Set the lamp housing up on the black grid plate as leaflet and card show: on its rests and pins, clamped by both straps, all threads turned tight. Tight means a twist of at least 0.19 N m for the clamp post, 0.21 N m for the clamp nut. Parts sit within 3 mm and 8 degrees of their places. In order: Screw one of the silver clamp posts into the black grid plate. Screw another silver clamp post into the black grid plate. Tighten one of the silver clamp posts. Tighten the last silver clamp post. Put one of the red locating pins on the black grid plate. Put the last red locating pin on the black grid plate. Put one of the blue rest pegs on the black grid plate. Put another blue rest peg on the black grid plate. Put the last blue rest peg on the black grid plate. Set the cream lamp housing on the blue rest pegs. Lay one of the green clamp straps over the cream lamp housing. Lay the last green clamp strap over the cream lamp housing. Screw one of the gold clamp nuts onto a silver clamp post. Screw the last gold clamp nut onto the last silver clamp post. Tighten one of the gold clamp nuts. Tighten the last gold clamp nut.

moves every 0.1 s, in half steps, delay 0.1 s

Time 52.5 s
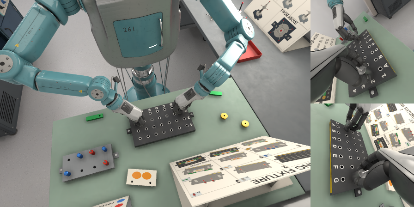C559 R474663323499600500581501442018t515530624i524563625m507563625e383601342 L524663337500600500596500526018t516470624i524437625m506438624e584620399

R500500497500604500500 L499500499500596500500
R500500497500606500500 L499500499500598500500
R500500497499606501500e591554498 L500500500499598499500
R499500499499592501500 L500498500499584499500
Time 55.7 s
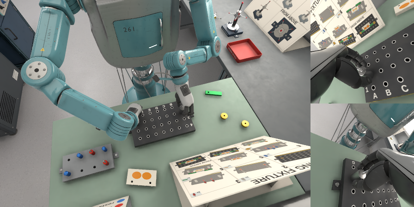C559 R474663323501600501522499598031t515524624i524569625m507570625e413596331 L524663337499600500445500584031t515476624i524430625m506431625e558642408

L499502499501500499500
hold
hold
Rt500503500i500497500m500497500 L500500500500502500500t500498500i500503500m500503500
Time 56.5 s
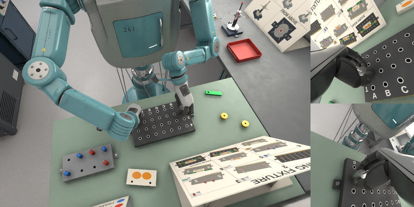C559 R474663323500600500523500597022t515528624i524565625m507565626e413596331 L524663337500600500447500585023t515473624i524435625m506435625e558642408

R500500500500510500500t500501500i500499500m500499500 L500500500500510500500t500501500i500505500m500500499
R500500500500544500500t501509498i499496499m500496498 L500500500500542500500t500496499i499502499m500502499e546484512
R499500499500580500500t502518494i498493497m499492496 L500500500500576500500t501486496i499506497m500506497
R499500499500600500500t503524492i498489496m499489495e407496517 L501500501500594500500t502479493i498508496m499510496
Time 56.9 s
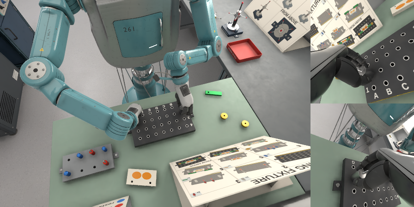C559 R474663323500600500544500590020t515529624i524564626m507564626e405597333 L524663337500600500466500594021t515473624i524438625m506437625e567639410

R500500500500604500500t503522492 L501500501500598500500t502477493i499510497m499510496
R500500500500600500500t503522492i498488496m500488495 L500500500501596501500t501479493
R500500500500596500500e433478521 L500498500500592503500i498511497m500510496
R500500500499586499500 L501498499500582503500
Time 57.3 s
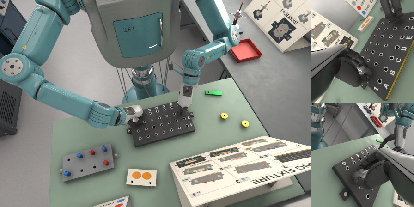C559 R473664323499600500593501538018t515531624i524563625m507563625e388594337 L524663337501600500534499594018t516470624i524438625m506438625e583628411

R499500501500578497500 L501500499499574501500
R499500501501574499500e471508517 L501500499500570500500
R499500501501574499500 L501498499500570500500
R501500501500576500500 L501498499500574500500
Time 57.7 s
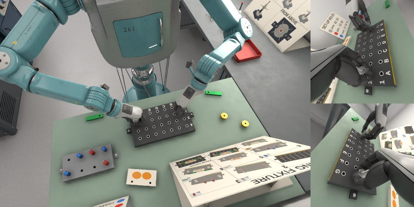C559 R473663323499600500598501482018t515530624i524563625m507563625e382594340 L524663337500600500578500563018t516470624i523438625m506438625e587621407

R500500500500584500500 L501500499500580500500
R500500500500594500500 L501500499501588501500t499479493
R501500499500602500500 L501498499500594500500
R501500499500604500500e562558496 L501498499500598500500
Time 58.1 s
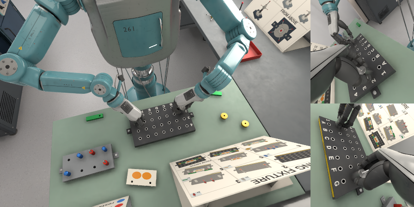C559 R473664323500600500569500427018t515530624i524563625m507563625e385606343 L524663337500600500600500508018t516470624i523438625m506437625e583617395

R501498499500606500500 L499500499500600500500
R501498499499606501500 L499500499501600499500
R500498500499590501500e584542502 L499498499501584499500
R500498500499550501500 L499498499500548500500
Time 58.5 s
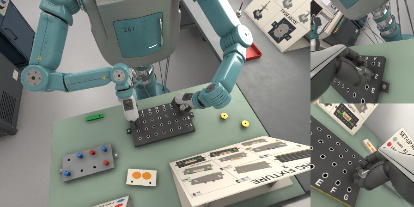C559 R474664323501600500501500400018t514530624i524563625m507563625e401617343 L524663337500600500581500442018t516470624i523438625m506437625e572613381

hold
hold
Lt498484495i499508497m500508497
hold
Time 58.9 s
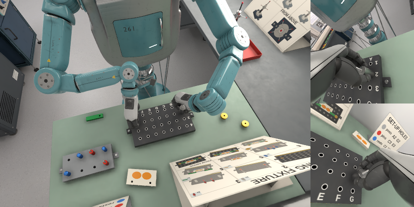C559 R474664323500600500487500401018t514530624i524563625m507563625e403617343 L524663337500600500573500432018t516470624i523438625m506437625e570612380

Rt503514496i499493498m499493497 Lt499490497i499505498m500505498
Rt500502500i500499500m500499500 Lt500498500i500501500m500501500
R499498499501498501500t500499500i500501500m500501500 L499498499500498500500t500501500i500499500m500499500
R500500500501496501500t500499500i500502500m500502500 L500498500500496500500t500501500i500499500m500499500
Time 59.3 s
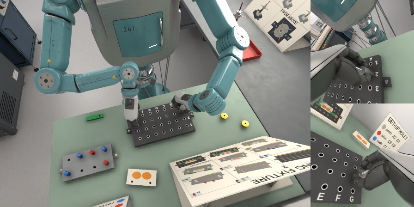C559 R474663323500600500488500401020t514528624i524563625m507564626e403617343 L524663337500600500573500432020t516472624i524437625m507437625e570612380

R500500500500482500500t500499500i500502500m500502500 L500500500500482500500t500501500i499498500m500498500
R500500500500444500500t500498500i500503500m500503500 L500500500500446500500t500502500i499498500m500498500
R500500500500412500500t500496500i500504500m500505500 L500502500500416500500t500504500i500494500m500496500
R499500501500398500500e414444501 L501502501500404500500m500496500
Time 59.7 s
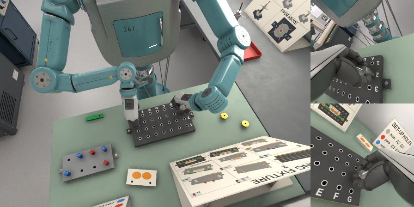C559 R474663323499600500515500401026t514526625i524566625m507567625e394613342 L524663337500600500588500453025t516474624i523434625m507434625e576615387

R499500501501396499500t501498500i500503500 L501500501500400500500t500502500i501497500
R499500501501396499500 L500500500500400500500
R499500501501400499500t501500500 L500500500499406501500
R497500500501410499500e483432483 L500500500499416501500
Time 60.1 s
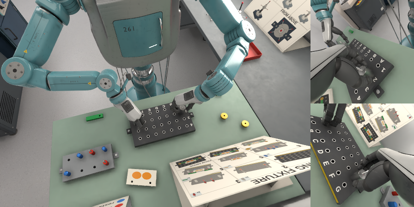C559 R474663324499600500578501438031t515523625i524570625m507570625e382601342 L524663337501600500597499523031t516477624i524430625m507431625e586619401

R499500499501420499500 L501500501500422503500
R500500497501426499500 L500500500500428503500
R500500497501428499500 L500500500500432500500
R500498497500430500500 L500500500500434500500
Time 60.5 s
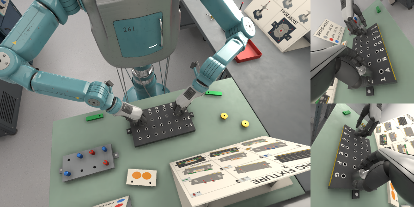C559 R474664323500600500600500491032t515523624i524570625m507570625e384590338 L524663337500600500570500571031t516477624i524430625m507431625e587623409

R501500499500424500500 L499500501500426500500
R501500501501412501500 L500500500500416500500
R500500503501402499500 L500500500500408500500
R501500501501398499500 L499500499499402499500
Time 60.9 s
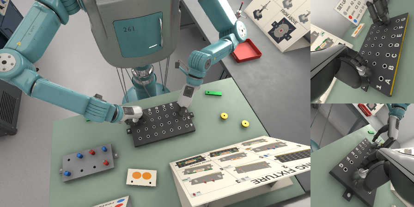C559 R473663323499600500588501548032t515523624i524570625m507570625e394594335 L524663337500600500521500598031t516477624i524430625m507431625e579632411

R500500500500396500500 L499500499499400499500
R500500500499396501500 L500500500501400499500e406538470
R500500500499420501500 L500502500501422499500
R500500500500460503500 L499500501500462497500
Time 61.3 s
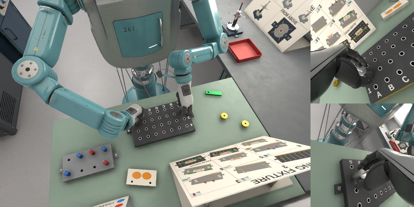C559 R474663323501600500533499595032t515523624i524570625m507570625e412596331 L524663337499600500452500588031t516477624i524430625m507431625e561640407

L499502501501490499500
R500500500499498501500
L500500500
Rt500506500i500495500m500495500 Lt500495500i500505500m500505500
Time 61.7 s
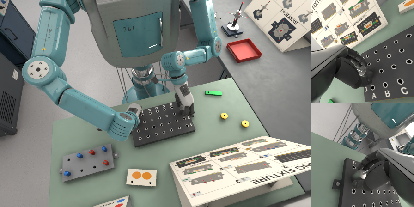C559 R474663323500600500522500597032t515523624i524570625m507570625e413596331 L524663337500600500444500583031t516477624i524430625m507431625e559640406

R500500500500502500500 L500500500500502500500
R500500500500504500500i500495500m500494500 L500502500500504500500t500495500i500505500m500505500
R500500500500504500500i500495500m500494500 L500502500500504500500t499496500i500505500m500505500
R500500500500504500500t500499500i500495500m500494500 L500500500500504500500t499501500i500505500m500505500
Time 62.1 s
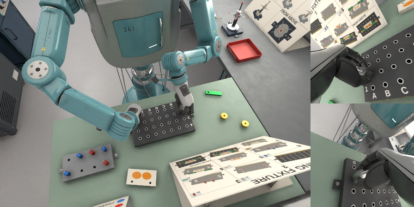C559 R474663323500600500524500597022t515528625i524565625m507565626e413596331 L524663337500600500445500584022t516473624i524435625m507436625e560640407

Rt500502499i499499499m500499499 Lt500499500i499501500m500501500
R499502499500524500500t501511497i499497498m499496497 L500500500500524500500t501490498i499504499m499504498
R499502499499564501500t502520494i498493497m499492496e438496506 L500502500500562500500t502481494i498508497m499508496
R499500499499592501500t503524492i498489497m499489495 L500500500500590500500t502476492i498511496m499511495
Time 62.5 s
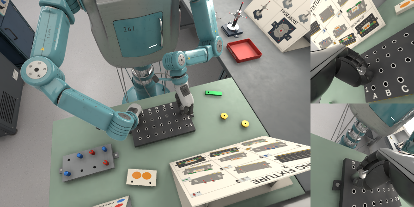C559 R474663323500600500537500593019t515529624i524564625m506563625e407596332 L524663337500600500457500590020t516472625i524437626m506437625e566639409

R500500500500602500500e408490519 L500500500500598500500t501477492
R500500500500600497500 L500500500500598500500t501477492i498512496m500511495
R499500499500596497500 L500500500499594501500
R499500499500590500500t502522493 L501500499500588503500t500477492
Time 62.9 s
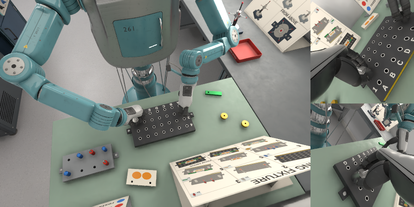C559 R473664323499600499589501545018t515530624i524563625m506563625e390593336 L524663337501600500526500597018t516470624i523437625m506438625e582628411

R500500500500582500500 L501500499501578501500
R500500500501574499500 L501500499500572500500
R500500500501572499500 L501500499500570500500
R500500500500574500500 L501500499501570501500
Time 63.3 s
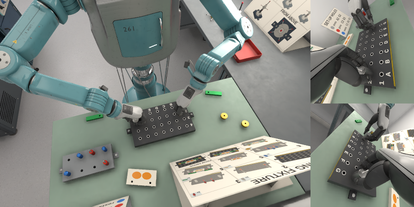C559 R473663323499600500599501489018t515531624i524563625m506563625e383591339 L524663337501600500574500568018t516470624i523438625m506438625e588620407

R500500500500576500500 L501500499501572501500
R501500499500584500500 L500500500500580500500
R501500499500594500500 L500500500500592500500
R501500499497602500500 L501500499500598500500
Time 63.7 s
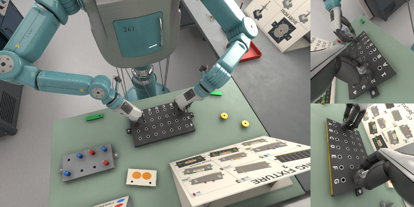C559 R474663324499600501577501436018t514531624i524563625m506563625e384602342 L524663337500600500598500518018t516470624i523438625m506438625e585617397

R500500497497604500500e565558496 L501500499500600500500
R500500497499604501500 L500500500500600500500
R500500497499602501500 L499500499500598500500
R499500499499574501500 L499498499501570499500
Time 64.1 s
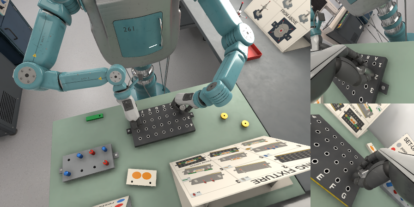C559 R474663323501600500513500401018t514530624i524563625m506563625e399614342 L524664337499600500586501448018t516470624i523438625m506438625e573613382

R499498499499534501500e534512498 L500498500500532497500
hold
R499500499500502503500
hold
